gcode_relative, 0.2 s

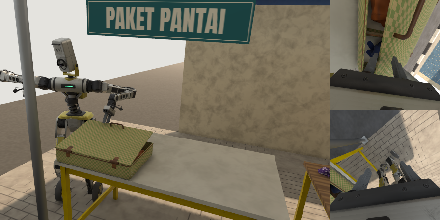R 265 -243 263, 0 0 -100, -66 -75 0, 81. L 342 358 192, 55 -19 -81, 77 -27 58, 40. Base. Camera 2010 752 808, -96 3 -28, 1 100 6

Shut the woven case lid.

T2 G91 G1 X-2.7 Y1.2 Z-19.6 A-0.1 B0.7 C-0.1 S39.4
